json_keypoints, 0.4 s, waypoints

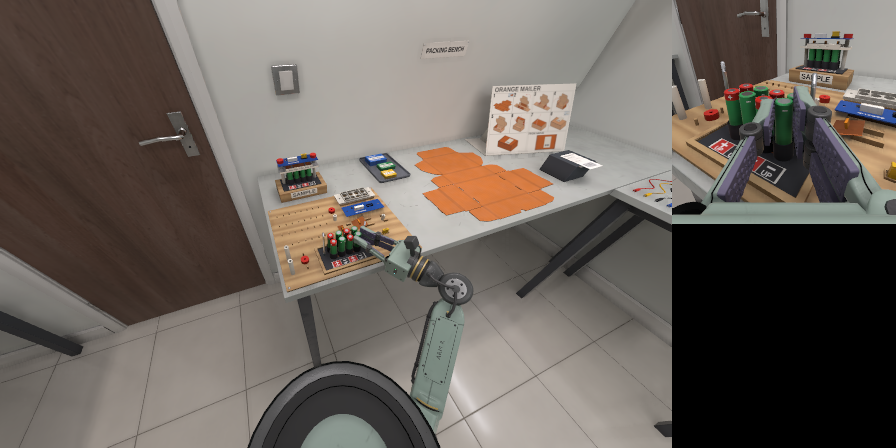R 655 -36 63, 56 83 0, 83 -56 0, 17. Base. Head 4 44. Camera 238 6 518, 72 5 -70, 7 -100 0
{"arm": {"points": [588.5, -135.7, 62.9, 639.8, -25.7, 63.0, 670.9, -46.5, 63.1]}, "base": [0.0, 0.0, 0.000], "head": [0.075, 0.770]}

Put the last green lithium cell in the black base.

{"arm": {"points": [589.4, -136.4, 59.8, 633.3, -21.6, 60.2, 677.4, -50.6, 60.3]}, "base": [0.0, 0.1, 0.000], "head": [0.072, 0.770]}
